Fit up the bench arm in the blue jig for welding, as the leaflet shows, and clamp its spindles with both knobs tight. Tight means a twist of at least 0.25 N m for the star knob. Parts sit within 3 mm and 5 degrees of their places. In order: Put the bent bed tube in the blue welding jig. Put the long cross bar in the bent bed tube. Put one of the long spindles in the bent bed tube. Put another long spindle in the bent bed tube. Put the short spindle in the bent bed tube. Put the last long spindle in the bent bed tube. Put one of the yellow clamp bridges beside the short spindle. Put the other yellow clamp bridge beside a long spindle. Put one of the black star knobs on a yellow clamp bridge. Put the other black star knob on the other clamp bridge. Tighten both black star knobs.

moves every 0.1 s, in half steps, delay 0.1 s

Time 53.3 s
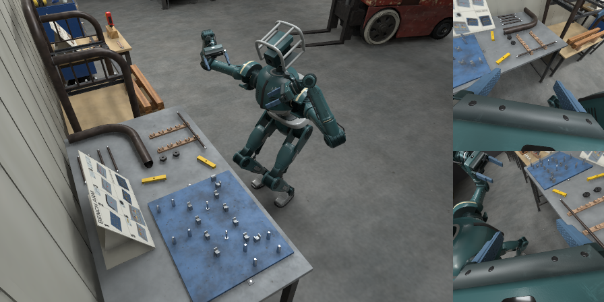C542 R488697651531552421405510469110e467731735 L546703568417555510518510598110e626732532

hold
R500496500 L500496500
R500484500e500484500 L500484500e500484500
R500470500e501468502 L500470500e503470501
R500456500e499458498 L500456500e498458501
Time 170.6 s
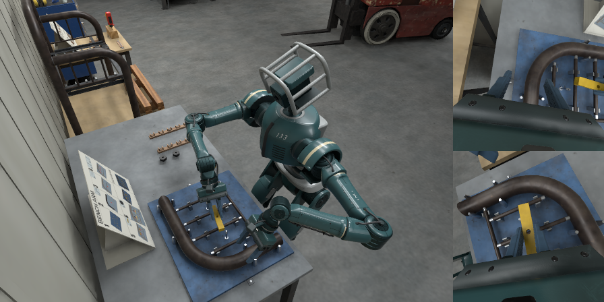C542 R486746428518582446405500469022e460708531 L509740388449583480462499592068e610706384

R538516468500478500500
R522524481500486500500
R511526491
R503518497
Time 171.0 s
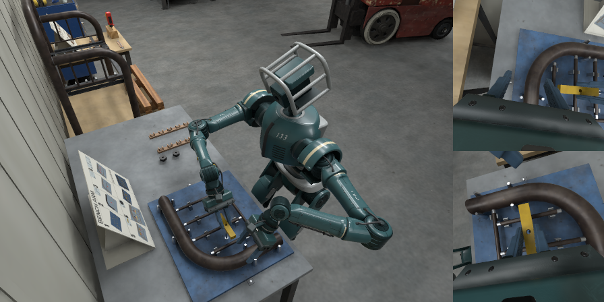C542 R494750421528582450412500452022e465711522 L509740388449583480462499592068e610706384

hold
hold
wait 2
R500504500498502501500
R502512499
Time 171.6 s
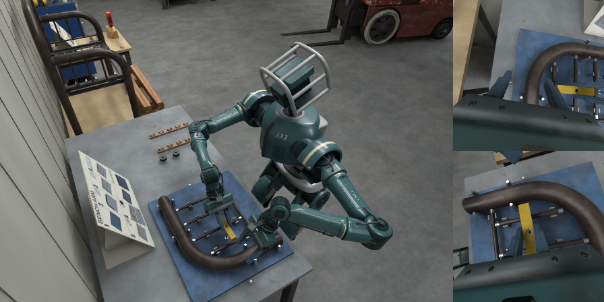C542 R495751420527582449412500452022e465712522 L509740388449583480462499592068e610706384

R502522499
R500528500
R500528500
R500524500
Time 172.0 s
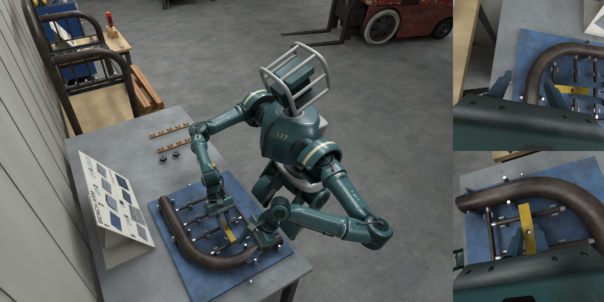C542 R495756420527582449412500453022e465714522 L509740388449583480462499592068e610706384

R500514500
hold
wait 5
R500500500
R498502501
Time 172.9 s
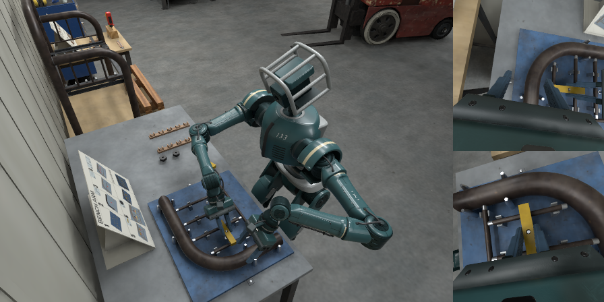C542 R495759420527582449412499453022e466716522 L509740388449583480462499592068e610706384

R498506501
R500508500
R500512500
R501512502
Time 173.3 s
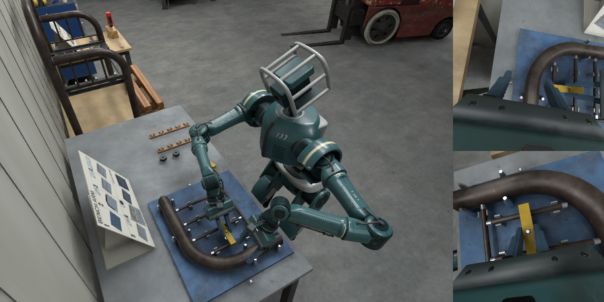C542 R495760420527582449412499453022e466717522 L509740388449583480462499592068e610706384

hold
hold
R500502500
hold
R500502500500500500516
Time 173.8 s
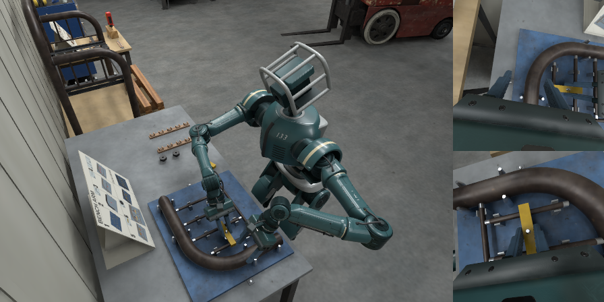C542 R495762420527582449412500453022e466717522 L509740388449583480462499592068e610706384

hold
hold
hold
R500496500
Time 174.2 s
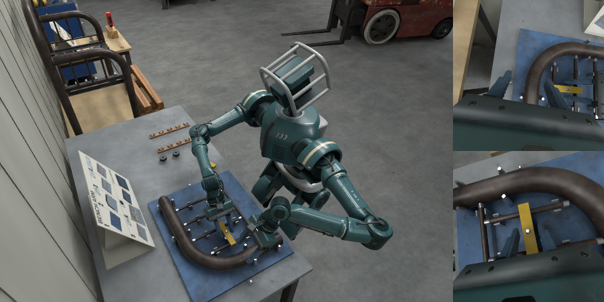C542 R495762420527582449412500453038e466718522 L509740388449583480462499592068e610706384

R501474502
R498448510500500500510
R491440535500496500500
R485448564502494499500
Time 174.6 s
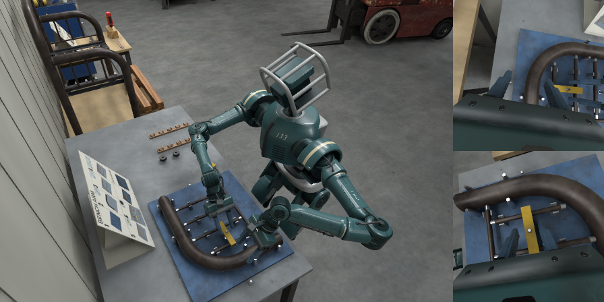C542 R495755422527582449412499453046e465715523 L509740388449583480462499592068e610706384

R481472590503492501500
R480492603503490501500
R478504608503488501500
R477504611503488501500
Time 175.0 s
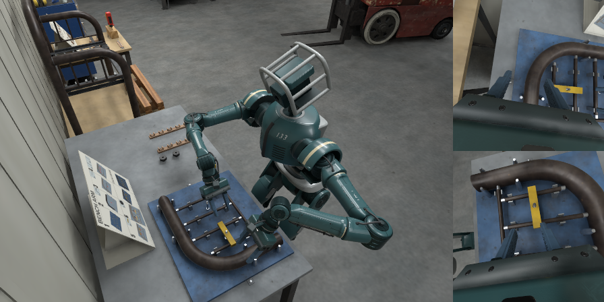C542 R491750438529582451414499448048e459712538 L509740388449583480462499592068e610706384

R477504611503490501500
R479504610504490500500
R479504610504488500500
R479506610504488500500
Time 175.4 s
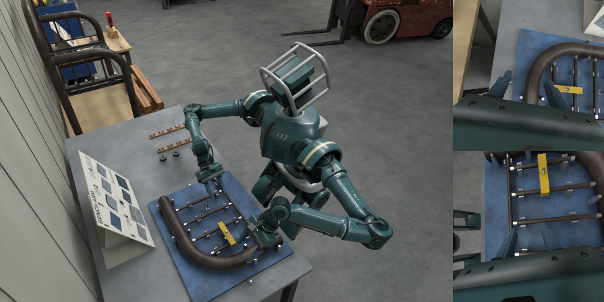C542 R486750463532584455419499441048e456713559 L509740388449583480462499592068e610706384

R476506609503488501500
R477504611503488501500e525492605
R477504611503490501500e532488602
R478504608503490501500e539490597
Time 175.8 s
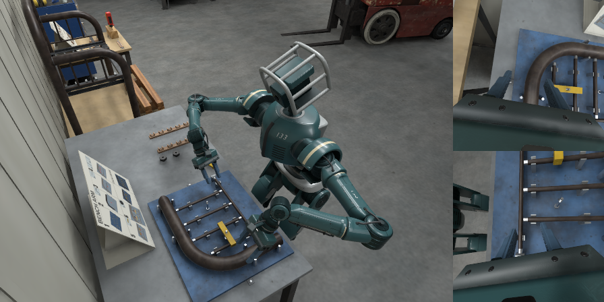C542 R481751486534584459424499435048e459713581 L509740388449583480462499592068e610706384

R476504609504488500500e543490592
R477504611504488500500e550488587
R477506611503490501500e556482587
R477506611503490501500
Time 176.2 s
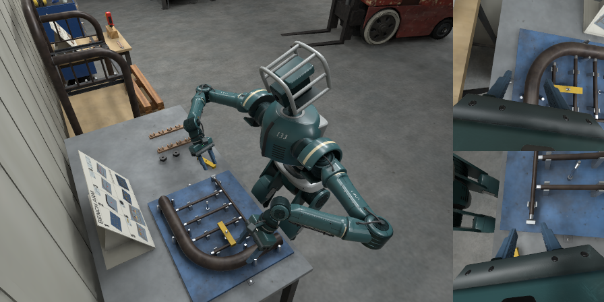C542 R476752509536585463429500430048e468710601 L509740388449583480462499592068e610706384

R477510606503488501500
R479518597503488501500
R484536573503492501500
R491550543
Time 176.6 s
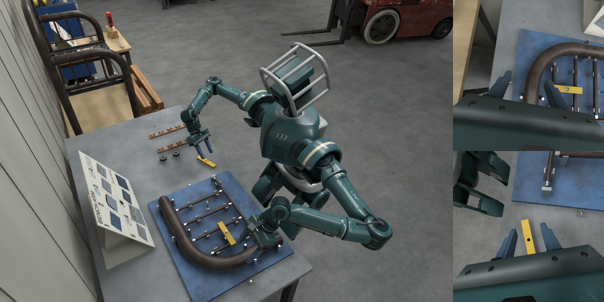C542 R472754528538586466434499425048e481707616 L509740388449583480462499592068e610707384

R496548519
R499536507
R499518503
R500506500
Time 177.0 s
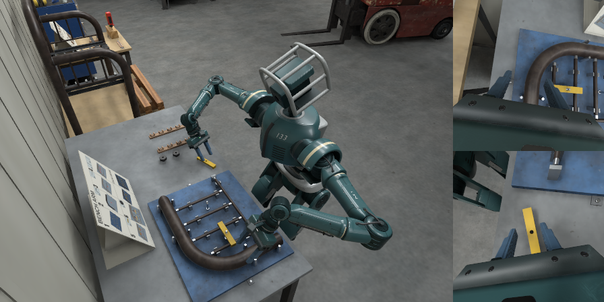C542 R471763534538586467435500424048e484708619 L509740388449583480462499592068e610707384

hold
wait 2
R497518497500498500500e492492492 Le503486501
R494534496
R495540498
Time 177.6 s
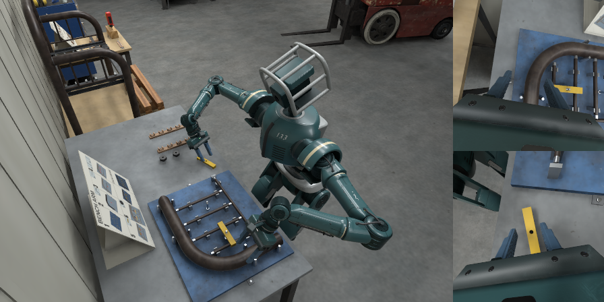C542 R470764534538587467435500424048e483707618 L509740388449583480462499592068e610706384

R498534501
R500518500
hold
hold
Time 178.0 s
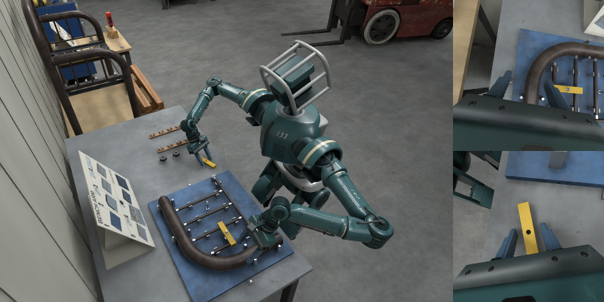C542 R470772534538586468436500423048e482708617 L509740388449583480462499592068e610705384

R500498500500500500460
R500498500500500500460
R500500500500500500460
R500500500500500500465
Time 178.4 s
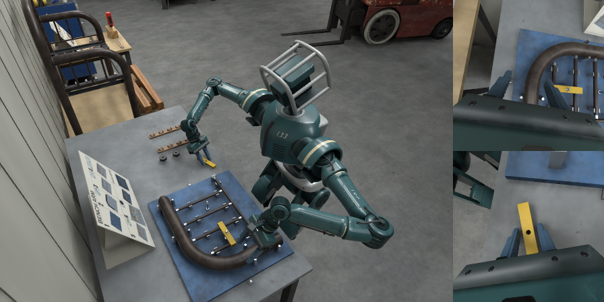C542 R470772534538586468436500423031e482708617 L509740388449583480462499592068e610705384

hold
hold
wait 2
R498474501
R499446498
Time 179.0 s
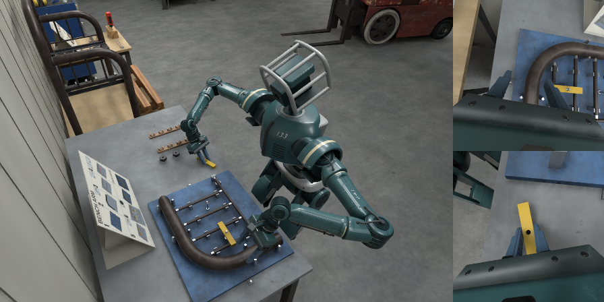C542 R470772534538587468436500423022e482708617 L509740388449583480462499592068e610705384

R500424491
R502420479
R502432451500506500500
R505452421500512500500
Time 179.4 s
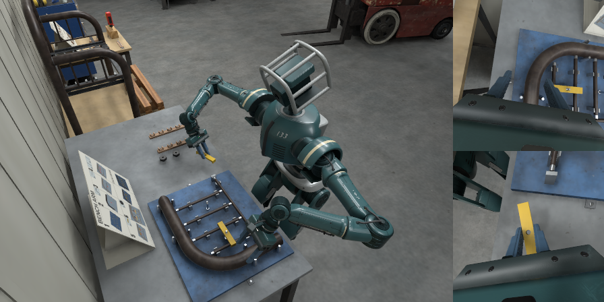C542 R470760533538587468436500424022e482706617 L509740388449583480462499592068e610705384

R506472401500516500500
R507482392500516500500e440508428
R508488389500516500500e441504421
R507488392500516500500
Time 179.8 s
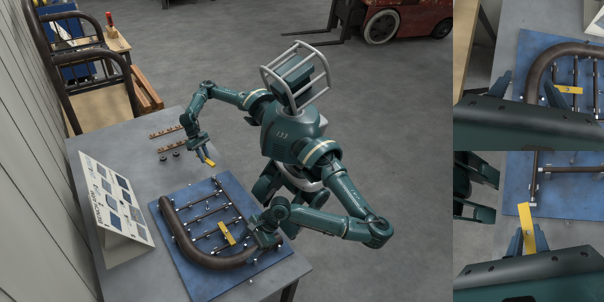C542 R471751513535587465428500430022e471708605 L509740388449583480462499592068e610705384

R507488392498516501500
R506488390498516501500
R506490390498516501500
R506490390498516501500
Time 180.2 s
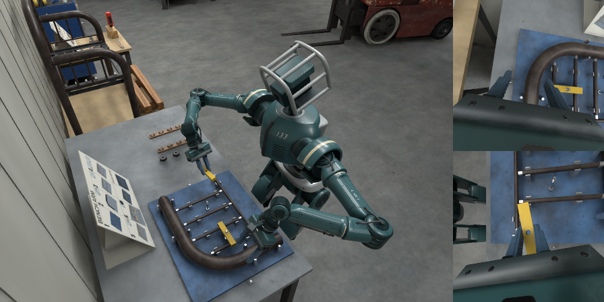C542 R473749490531587461421501439022e460709586 L509740388449583480462499592068e610705384

R507490392498516501500
R506492399498514501500
R505502412498512501500
R502514431498510501500e497498440
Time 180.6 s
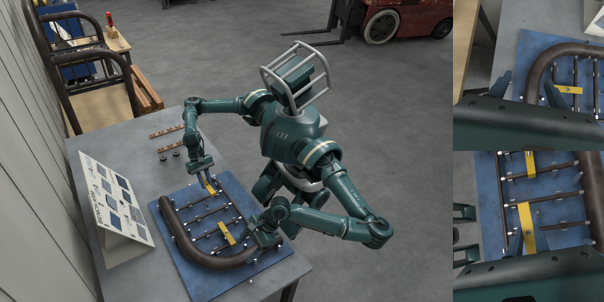C542 R474747468526587458415500448022e456709565 L509740388449583480462499592068e610705384

R501524458500508500500
R499526483
R498518496
hold
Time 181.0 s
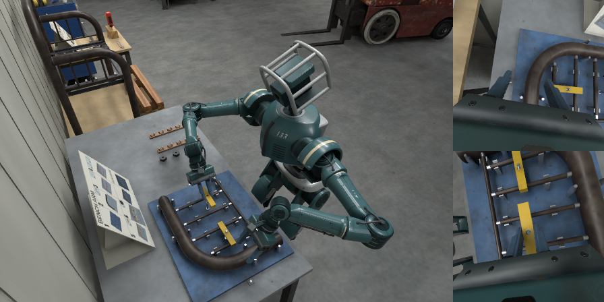C542 R475751458524587457412501452022e456709556 L509740388449583480462499592068e610705384

hold
hold
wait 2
R497504499500498500500
R497512497
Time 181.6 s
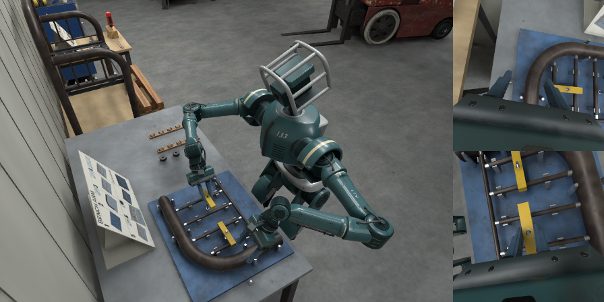C542 R475752458524587457412500452022e456710556 L509740388449583480462499592068e610705384

R497522499
R498526501
R498526501
R500524500
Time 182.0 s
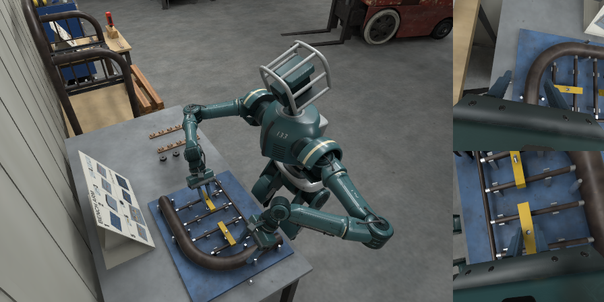C542 R474757457524587457413500452022e456712556 L509740388449583480462499592068e610705384

R502516499
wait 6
R498498501
R498500501
R498504501
